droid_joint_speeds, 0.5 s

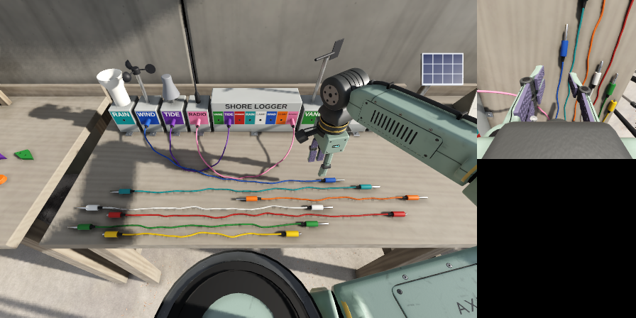R joints 87 106 -90 114 100 -85 111, 617 -237 76, 1 -9 -100, -100 -10 0, 44. Torso joints 618. Base. Head 0 50. Camera 233 0 563, 64 0 -77, 0 -100 0

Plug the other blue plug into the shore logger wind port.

[0.09, -0.07, -0.08, -0.06, -0.08, 0.04, -0.01, 0.63, 0.001, 0.000, 0.000, 0.000, 0.00, 0.00]
